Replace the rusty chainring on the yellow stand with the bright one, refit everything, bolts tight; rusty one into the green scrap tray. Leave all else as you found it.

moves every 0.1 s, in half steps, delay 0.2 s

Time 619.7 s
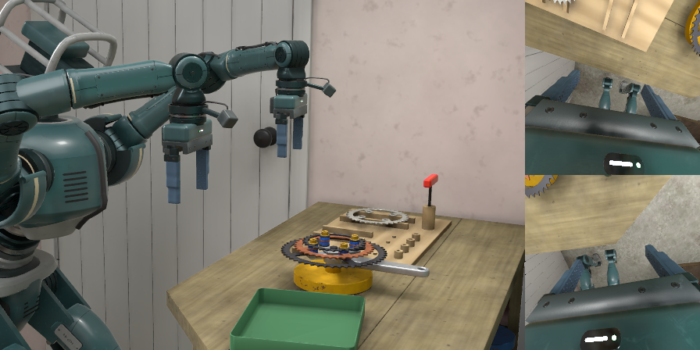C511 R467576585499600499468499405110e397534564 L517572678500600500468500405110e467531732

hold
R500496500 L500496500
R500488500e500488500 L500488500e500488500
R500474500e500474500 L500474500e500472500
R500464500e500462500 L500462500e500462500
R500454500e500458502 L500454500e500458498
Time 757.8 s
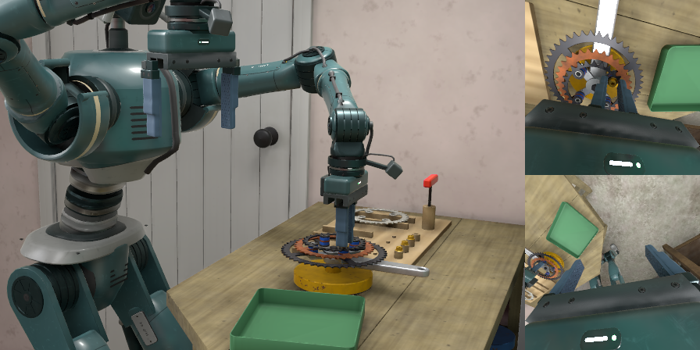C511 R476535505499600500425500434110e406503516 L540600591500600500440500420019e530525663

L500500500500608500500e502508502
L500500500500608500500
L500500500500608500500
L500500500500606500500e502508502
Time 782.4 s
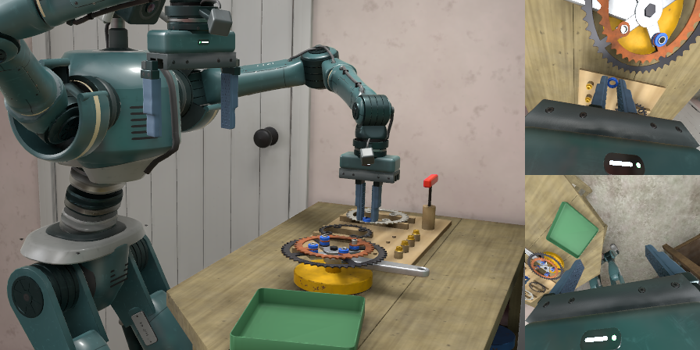C511 R476535505499600500425500434110e406503516 L557597628500600500409500543018e534525698

L518564535
L508570515
L503554504
L500534500500500498500
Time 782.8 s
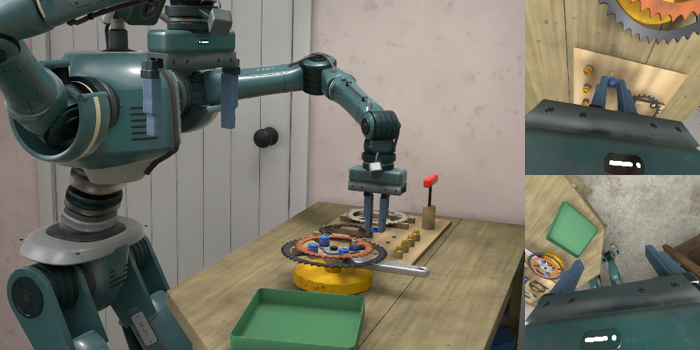C511 R476535505499600500425500434110e406503516 L561608637500600500410500543018e534529703

L498516498
hold
L500500500
hold
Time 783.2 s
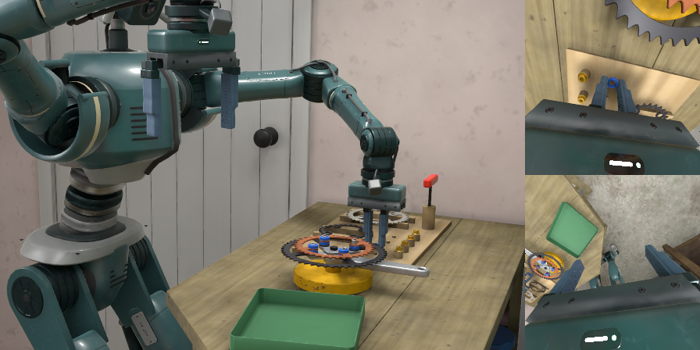C511 R476535505499600500425500434110e406503516 L561614637501600500410501543018e534534702

hold
L502506502
L504514503
L502514502
L500510500
L500508500
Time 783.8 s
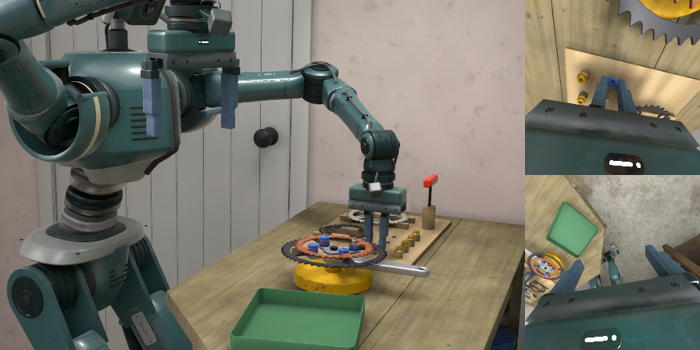C511 R476535505499600500425500434110e406503516 L562616638501600500410500543018e534534702

L500506500
L500506500
L500508500
hold
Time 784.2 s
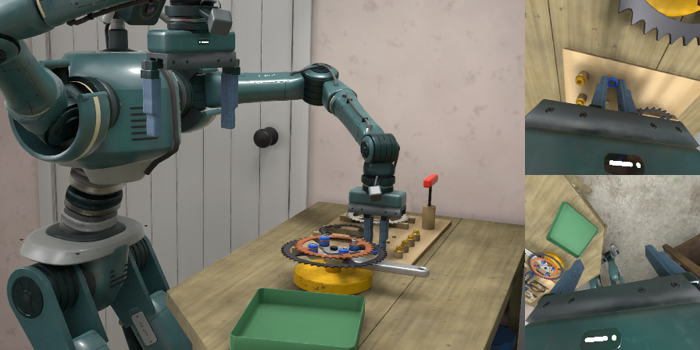C511 R476535505499600500425500434110e406503516 L562618638501600500410501543018e534535702

hold
hold
L500500500500500500510
L500500500500500500508
hold
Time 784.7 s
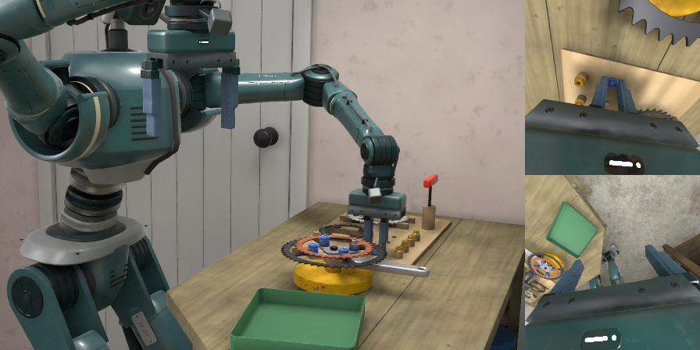C511 R476535505499600500425500434110e406503516 L562618638501600500410501543021e534536702

hold
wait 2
L500490500
L500478500e500486500
L500458500e497474506
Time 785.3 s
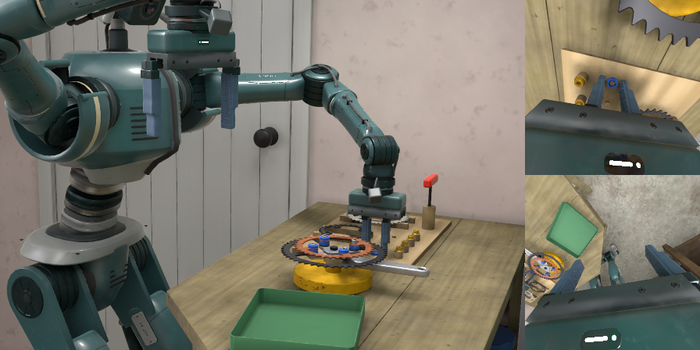C511 R476535505499600500425500434110e406503516 L562618638501600500410500543026e534535702

L498440500e495468509
L493428493
L484426482
L467444463
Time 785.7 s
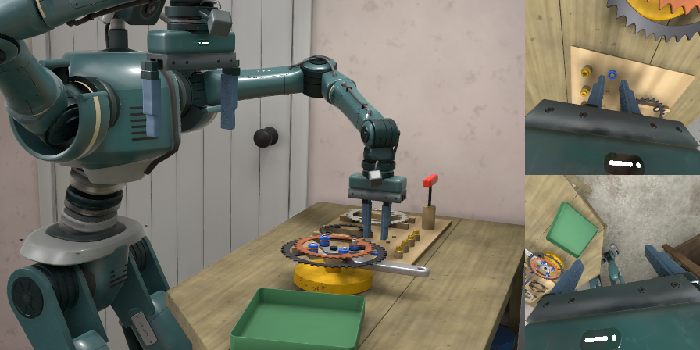C511 R476536505499600500425500434110e406503516 L561605637501600500410501543026e533529703

L451464447500500500503
L440484434e505482448
L433494425e504484436
L428500420e503492430
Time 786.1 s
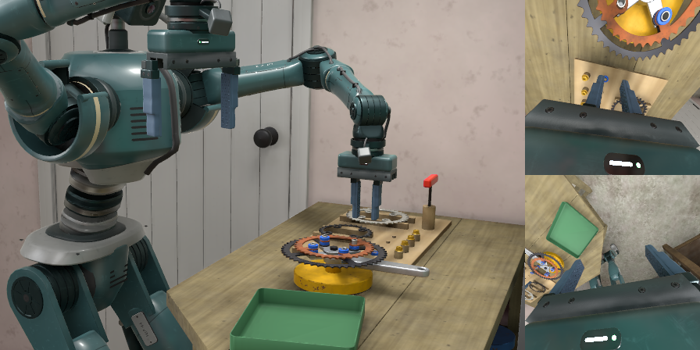C511 R476535505499600500425500433110e406503516 L551596626501600500410501543029e534524697

L428502420500500502500e500496427
L431502424e496496427
L437500429
L445500440
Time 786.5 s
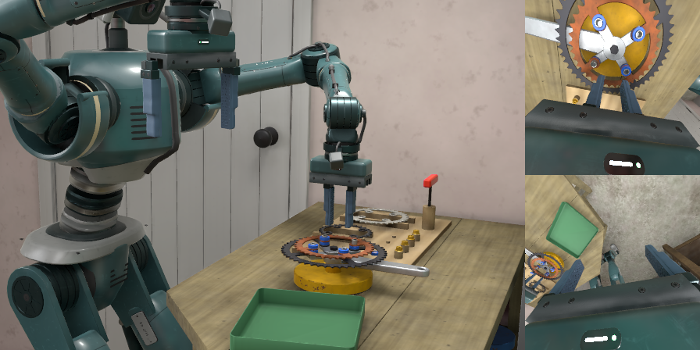C511 R476535505499600500425500434110e406503516 L536597608500600500410500543029e534523681

L458502454
L475506473
L490510487
hold
